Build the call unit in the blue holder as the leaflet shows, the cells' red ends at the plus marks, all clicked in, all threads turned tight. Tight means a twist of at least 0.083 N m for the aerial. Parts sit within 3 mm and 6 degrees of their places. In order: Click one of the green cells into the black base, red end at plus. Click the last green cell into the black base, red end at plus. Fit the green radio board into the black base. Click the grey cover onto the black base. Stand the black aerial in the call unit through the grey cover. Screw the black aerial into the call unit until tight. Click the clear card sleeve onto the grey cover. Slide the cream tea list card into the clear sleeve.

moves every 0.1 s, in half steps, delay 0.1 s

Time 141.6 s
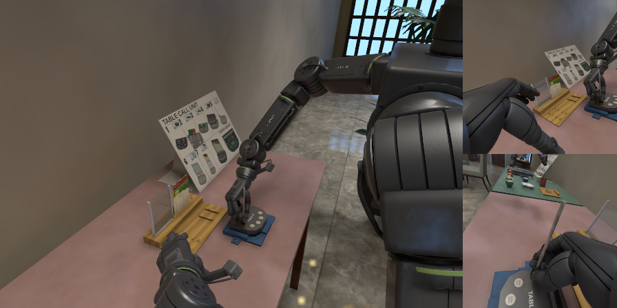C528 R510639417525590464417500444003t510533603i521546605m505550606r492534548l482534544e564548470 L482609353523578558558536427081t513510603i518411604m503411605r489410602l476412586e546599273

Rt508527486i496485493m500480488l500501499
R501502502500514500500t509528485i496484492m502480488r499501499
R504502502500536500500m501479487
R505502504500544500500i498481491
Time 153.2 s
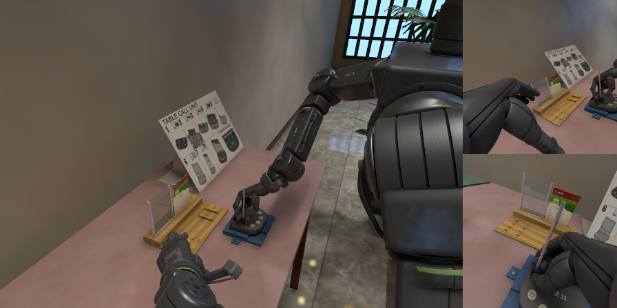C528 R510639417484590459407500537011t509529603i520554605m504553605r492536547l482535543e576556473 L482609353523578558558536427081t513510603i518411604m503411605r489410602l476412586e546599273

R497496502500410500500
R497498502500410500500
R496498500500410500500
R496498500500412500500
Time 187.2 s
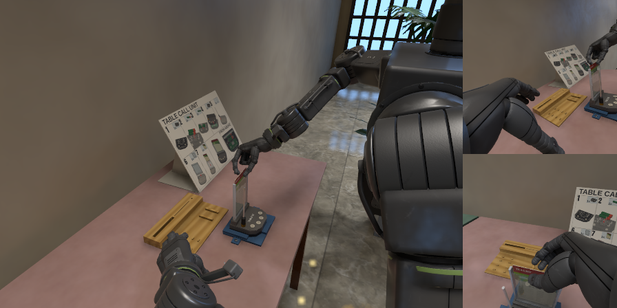C528 R508607429468580450416500554013t512527605i520553606m505553605r492534555l482533550e596541480 L482609353523579558558536427081t513510603i518411604m503411605r489410602l476412586e546599273

hold
hold
R502470499e501478502
R507442501e514460504
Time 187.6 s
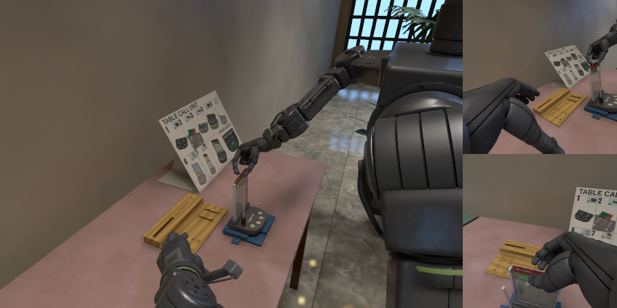C528 R508607429468580450416500554013t512527605i520553606m505553605r492534556l482533550e596541480 L482609353523579558558536427081t513510603i518411604m503411605r489410602l476412586e546599273

R529422502
R553422504
R568436507
R568454507
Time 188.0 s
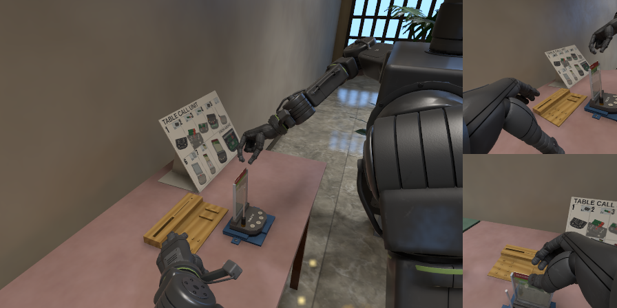C528 R513595430468580450416500554013t512527605i520553606m505553605r492534556l482533550e602535480 L482609353523578558558536427081t513510603i518411604m503411605r489410602l476412586e546598273

R549472504
hold
R508496498
hold
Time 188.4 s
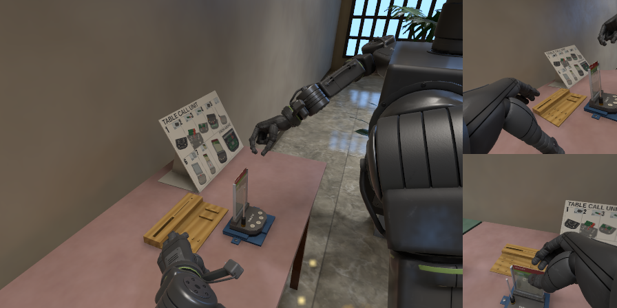C528 R520590431468580450416500554013t512527605i520553606m505553605r492534556l482533550e614533479 L482609353523579558558536427081t513510603i518411604m503411605r489410602l476412586e546599273

hold
hold
hold
hold
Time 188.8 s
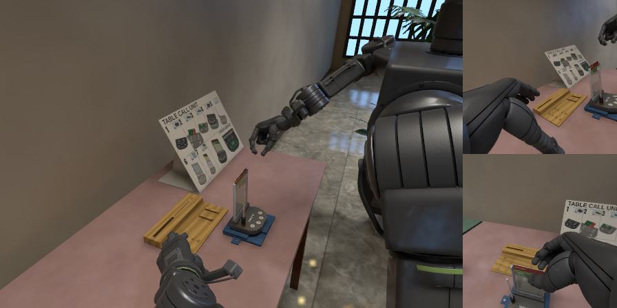C528 R520591431468580450416500554013t512527605i520553606m505553605r492534556l482533550e615533479 L482609353523579558558536427081t513510603i518411604m503411605r489410602l476412586e546598273

hold
hold
hold
hold
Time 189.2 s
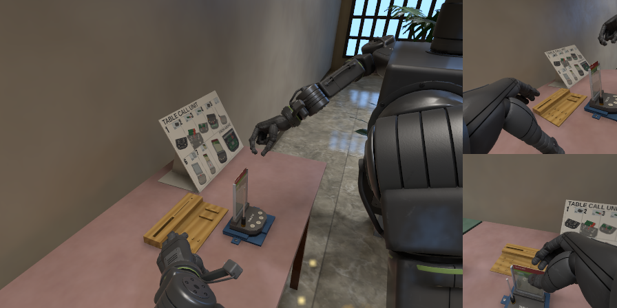C528 R520591431468580450416500554013t512527605i520553606m505553605r492534556l482533550e615533479 L482609353523579558558536427081t513510603i518411604m503411605r489410602l476412586e546599273

hold
hold
hold
hold
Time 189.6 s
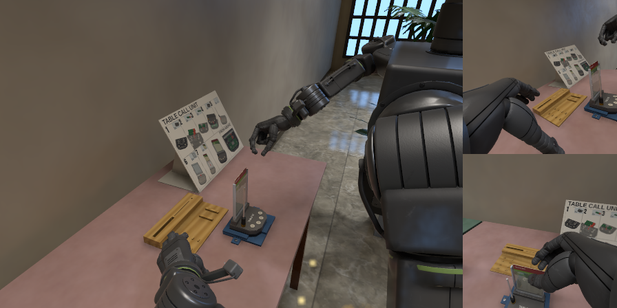C528 R520591431468580450416500554013t512527605i520553606m505553605r492534556l482533550e615533479 L482609353523579558558536427081t513510603i518411604m503411605r489410602l476412586e546598273

hold
hold
hold
hold
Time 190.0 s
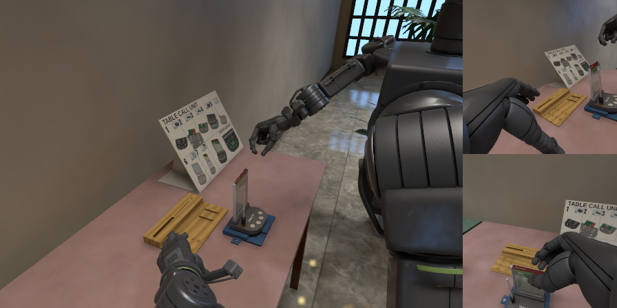C528 R520591431468580450416500554013t512527605i520553606m505553605r492534556l482533550e615533479 L482609353523579558558536427081t513510603i518411604m503411605r489410602l476412586e546598273

done
